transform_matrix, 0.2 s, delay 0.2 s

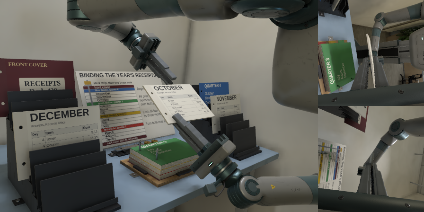R 395 108 188, 75 35 56, -57 -8 82, 4. L 539 34 281, -77 -29 -56, -56 -8 82, 14. Base. Camera -177 580 383, 80 -57 -21, -56 -82 10
right matrix: -0.334 -0.566 0.754 0.395 0.933 -0.082 0.352 0.108 -0.137 0.820 0.555 0.188; gripper: 0.004
left matrix: 0.284 -0.565 -0.775 0.539 -0.954 -0.082 -0.290 0.034 0.100 0.821 -0.562 0.281; gripper: 0.014
base: 0.000 0.000 0.000

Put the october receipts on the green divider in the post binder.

right matrix: -0.358 -0.389 0.849 0.401 0.929 -0.056 0.366 0.108 -0.095 0.920 0.381 0.160; gripper: 0.000
left matrix: 0.294 -0.668 -0.684 0.533 -0.944 -0.091 -0.317 0.046 0.150 0.739 -0.657 0.281
